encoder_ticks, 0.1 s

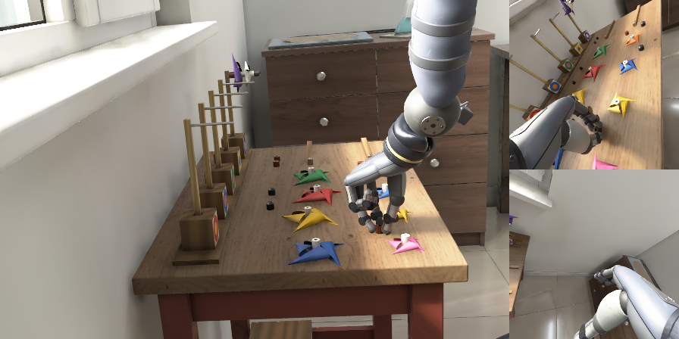R joints 76 49 -51 113 61 -99 50, 545 -226 419, 0 0 -100, 100 0 0, 96, tips 15 -12 123, 21 106 124, 4 106 125, -13 107 122, -28 104 102. L joints 19 93 -94 112 -59 -24 137, 252 442 15, 0 0 -100, -99 16 0, 5, tips 15 -36 124, 24 -55 126, 6 -57 125, -10 -40 61, -21 -40 56. Torso joints 718. Base. Camera -214 1243 393, 64 -71 -29, -76 -65 -8
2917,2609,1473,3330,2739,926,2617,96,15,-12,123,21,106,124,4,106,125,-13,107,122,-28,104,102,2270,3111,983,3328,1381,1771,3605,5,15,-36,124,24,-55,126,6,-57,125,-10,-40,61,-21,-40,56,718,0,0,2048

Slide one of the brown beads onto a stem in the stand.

2917,2610,1474,3331,2739,926,2617,96,15,-12,123,21,106,124,4,106,125,-13,107,122,-28,104,102,2263,3125,978,3355,1386,1728,3580,0,16,-42,123,23,-51,125,6,-55,124,-10,-41,59,-21,-41,54,718,0,0,2048
